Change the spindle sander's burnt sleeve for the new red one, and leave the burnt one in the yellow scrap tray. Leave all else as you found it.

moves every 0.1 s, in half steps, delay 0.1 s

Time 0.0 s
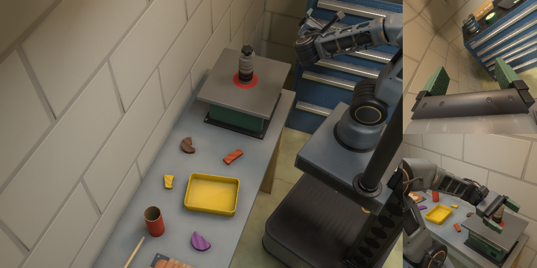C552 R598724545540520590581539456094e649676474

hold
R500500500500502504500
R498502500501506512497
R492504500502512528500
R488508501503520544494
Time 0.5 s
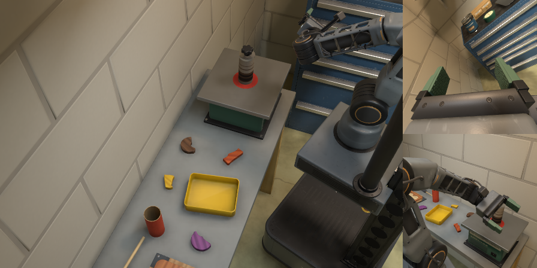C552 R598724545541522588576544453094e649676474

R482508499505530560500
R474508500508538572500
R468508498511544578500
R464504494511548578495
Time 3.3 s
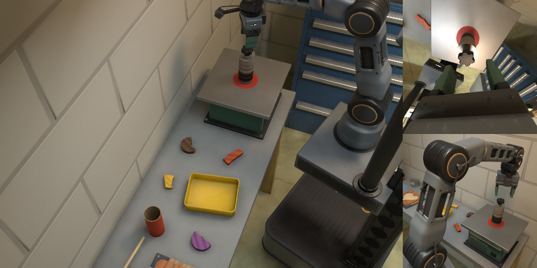C552 R538734537500600500487500599062e610677493

R498528492500502498500
R495536490500502498490
R496538492
R498534498
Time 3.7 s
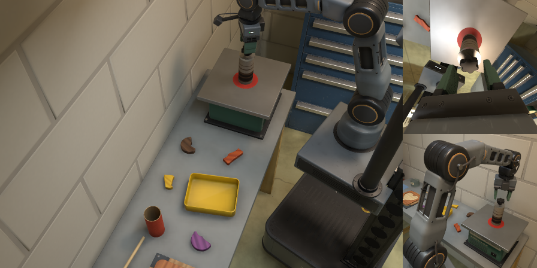C552 R538740535501600500488501599052e610677493

R502526500
R502516500
R500508500
hold
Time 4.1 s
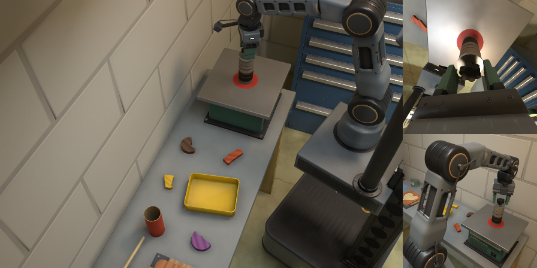C552 R538745535501600500488501599052e609677493

hold
R500498500500500500460
R500498500500500500460
R500500500500500500460
R500500500500500500460
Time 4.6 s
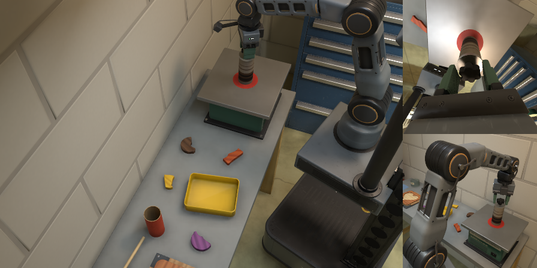C552 R538745535501600500488501599044e609677493

R500500500500500500460
hold
R500500500500494500500
R500500500500458500500
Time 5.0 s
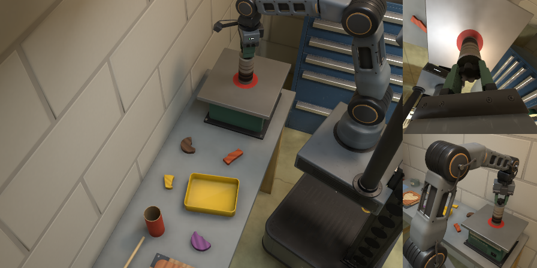C552 R538745535501600500487500599036e609677493

R500500500500420500500
R500500500500402500500
R500500500500400500500
R500500500500400500500
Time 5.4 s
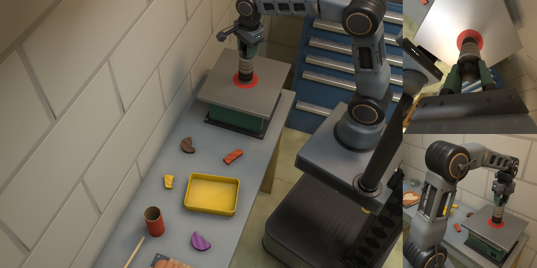C552 R538745535501600500434501575036e609677493

R500500500500398500500
R500500500500398500500
R500500500500400500500
R500500500500400500500
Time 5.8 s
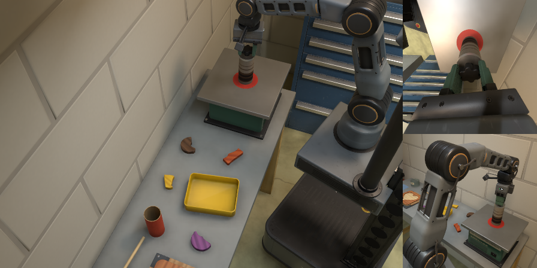C552 R538745535501600500400501508036e609677493

R500500500500400500500
R500500500500398500500
R500500500500398500500
R500500500500400500500
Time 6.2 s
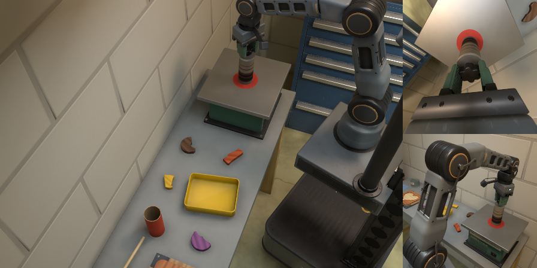C552 R538745535501600500423500436036e609677493

R500500500500400500500
R500500500500400500500
R500500500500398500500
R500500500500398500500
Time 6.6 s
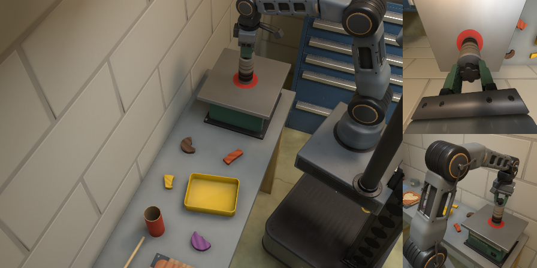C552 R538745535501600499488500401036e609677493

R500500500500400500500
R500500500500400500500
R500500500500400500500
R500500500500400500500
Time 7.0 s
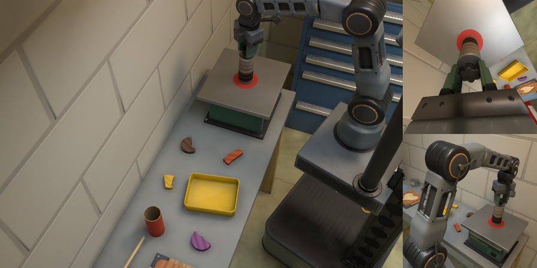C552 R538745535501600499561499421036e609677493

R500500500500400500500
R500500500500400500500
R500500500500400500500
R500500500500398500500
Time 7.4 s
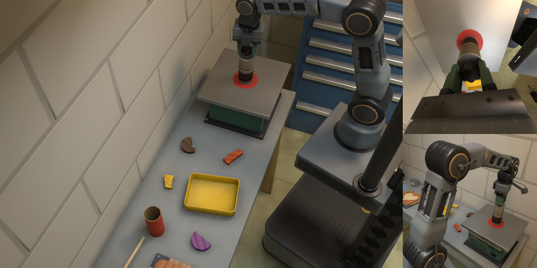C552 R538745535501600499599499485036e609677493

R500500500500398500500
R500500500500400500500
R500500500500406500500
R500500500500442500500
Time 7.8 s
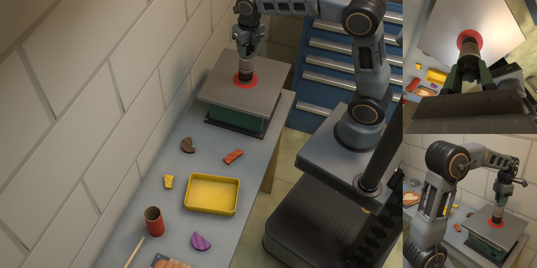C552 R538745535501600499582500557036e609677493

R500500500500480500500
hold
hold
R500500500500500500512
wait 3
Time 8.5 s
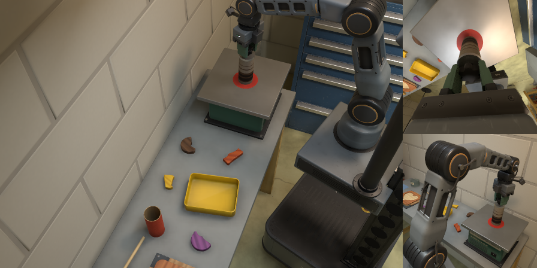C552 R538745535501600499571500571036e609677493

hold
hold
R500500500500524500500
R500500500500566500500
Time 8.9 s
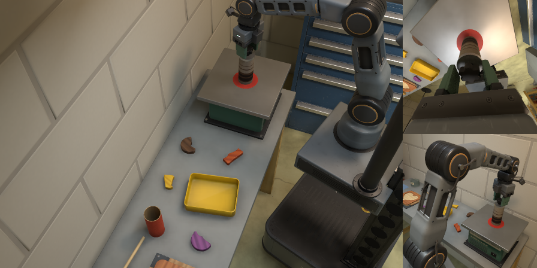C552 R538745535501600499573500569048e609677493

R500500500500596500500
R500500500500604500500
R500500500500606500500
R500500500500606500500
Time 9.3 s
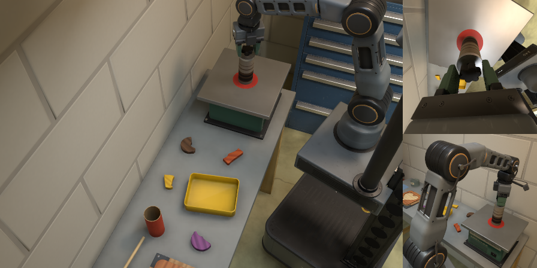C552 R537745535501600499600499505048e609677493

R500500500500606500500
R500500500500604500500
R500500500500604500500
R500500500500606500500
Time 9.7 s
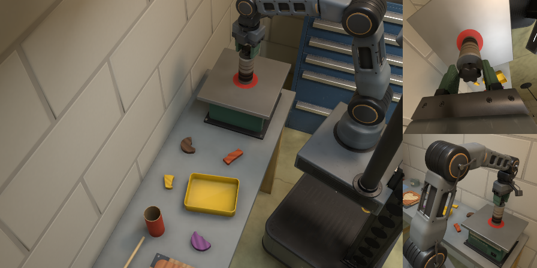C552 R537745535501600499573499431048e609677493

R500500500500606500500
R500500500500606500500
R500500500500606500500
R500498500500606500500
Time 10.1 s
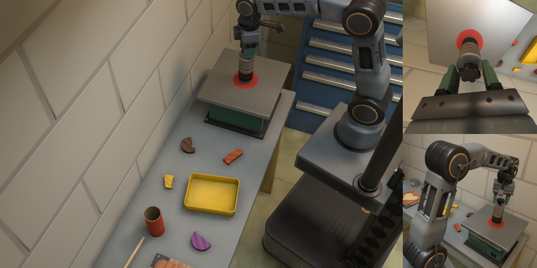C552 R537745535501600500500500400048e609677493

R502498500500604500500
R502500500500604500500
R500502500498606500500
R498500500498606500500
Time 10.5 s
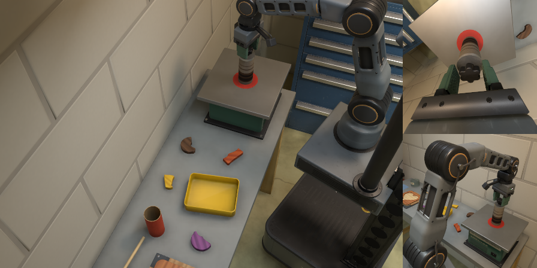C552 R538745535501600500428500430048e609677493

R500500502500604500500
R500500500500606500500
R500500500500606500500
R500500500500606500500
